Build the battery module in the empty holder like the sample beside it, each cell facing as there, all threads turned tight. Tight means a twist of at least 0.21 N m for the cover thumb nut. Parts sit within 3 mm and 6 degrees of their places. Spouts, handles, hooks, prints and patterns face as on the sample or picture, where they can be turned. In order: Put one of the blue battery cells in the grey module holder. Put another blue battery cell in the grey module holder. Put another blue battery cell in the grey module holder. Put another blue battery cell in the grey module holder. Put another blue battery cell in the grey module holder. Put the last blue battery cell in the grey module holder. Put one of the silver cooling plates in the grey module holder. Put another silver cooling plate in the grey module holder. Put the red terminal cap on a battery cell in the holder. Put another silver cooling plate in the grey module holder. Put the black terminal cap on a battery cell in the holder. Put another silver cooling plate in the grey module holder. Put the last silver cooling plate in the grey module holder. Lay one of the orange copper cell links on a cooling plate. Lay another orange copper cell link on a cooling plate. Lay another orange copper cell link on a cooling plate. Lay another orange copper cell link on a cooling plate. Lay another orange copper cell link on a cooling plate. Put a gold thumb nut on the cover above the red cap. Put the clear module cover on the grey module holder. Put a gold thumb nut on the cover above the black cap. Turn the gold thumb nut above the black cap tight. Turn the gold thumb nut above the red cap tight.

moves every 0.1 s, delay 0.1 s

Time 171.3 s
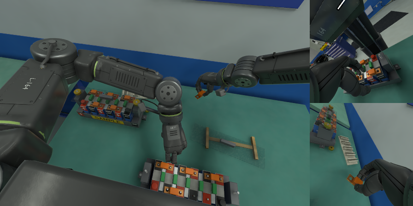C555 R549615341501600500445501584013t513526604i519552605m505552605r492536547l482535543e602526278 L509616284502600497484503599038t512486604i520435605m505436606r492466555l482468549e439561322 E512555

R481503472500524501500 L444499526501486502500
R481502472501524500500 L442499527501485502500
R479502472500524500500 L441499527501485502500e437491466
R479503472500523500500 L440499527501485502500e442490462
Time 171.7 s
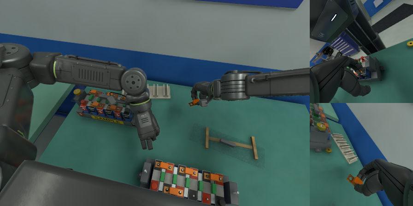C555 R542617332500600500470500596013t513526604i519552605m505552605r492536547l482535543e606533277 L490615293502600498466502594038t512486604i520435605m505436606r492466555l482468550e415559314 E512555

R479503471500523500500 L443499526501486502500
R481504471500523500500 L447498524501486501500
R481503471500522500500 L458499520501489501500
R483503473500521500500e474506521 L469499514501492501500
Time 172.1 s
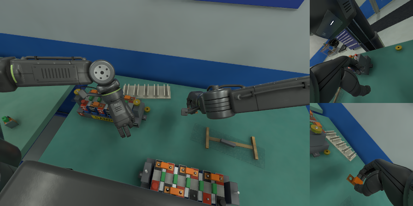C555 R535618322500600500498500600013t513526604i519552605m505552605r492536547l482535543e603538282 L471615303501600499451501587038t512486604i520435605m505436606r492466555l482468550e396556301 E512555

R486502477500518500500e473499519 L482500508
R490502484500513500500e476494515 L492500503500498501500
R494501490500507500500e484495509
Re492497504
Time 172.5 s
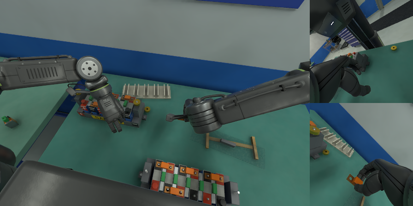C555 R531619315500600500518500598013t513526604i519552605m505552605r492536547l482535543e594539289 L465615306500600500446501584038t512486604i520435605m505436606r492466555l482468550e391556294 E512555

R500500497500501499500 L501499499
hold
hold
hold
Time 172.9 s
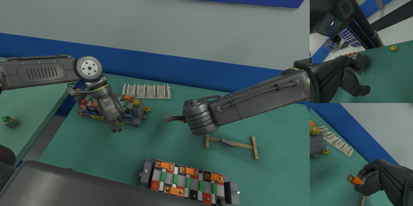C555 R530619314501600500520500598013t513526604i519552605m505552605r492536547l482535543e591538290 L464615306500600499446501584038t512486604i520435605m505436606r492466555l482468550e390556294 E512555

hold
R502500499
R503500499 L503500499
Rt500513496i500493498
hold
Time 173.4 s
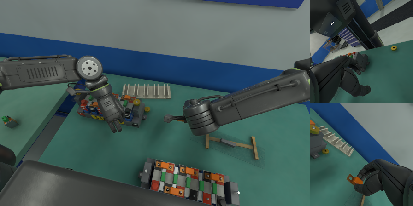C555 R530619314501600500520500598013t513526604i519552605m505552605r492536547l482535543e592538290 L465615306500600499446501584038t512486604i520435605m505436606r492466555l482468550e391556294 E512555

hold
hold
B499500500
B493498500
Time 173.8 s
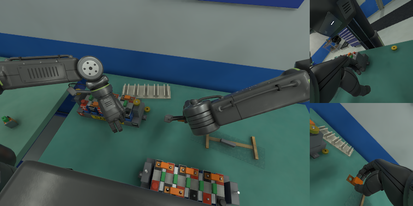C555 R531619314501600500520500598013t512526604i520551605m505552605r492536547l482535543e592538290 L465615306500600499446501584038t512486604i520435605m505436606r492466555l482468550e391556295 E512555

B481494500
L501498496 B468489500
B457486500
B448483500
